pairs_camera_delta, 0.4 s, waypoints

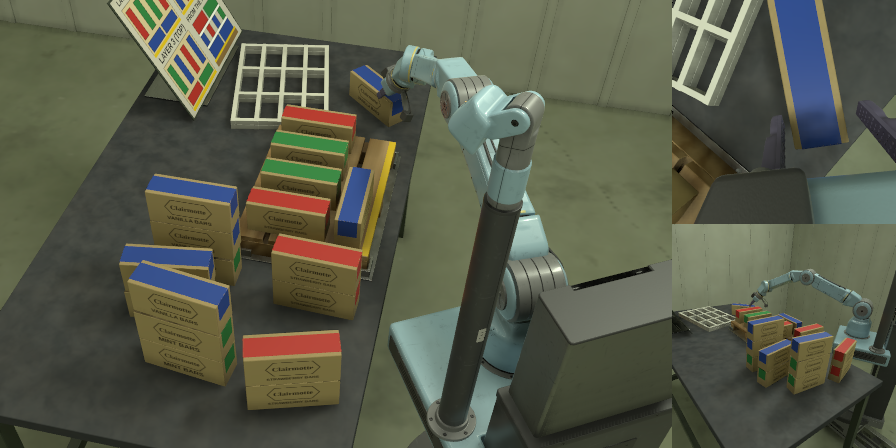R 121 -339 2112, -37 20 91, 81 -40 42, 72. Base. Camera 2072, 3 -70 -71

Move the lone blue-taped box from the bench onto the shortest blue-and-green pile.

position x=+2 y=+23 z=+27 rotation rx=+0.2 ry=+0.0 rz=+0.0 | base forward=+0 left=+0 turn_left=+0.0
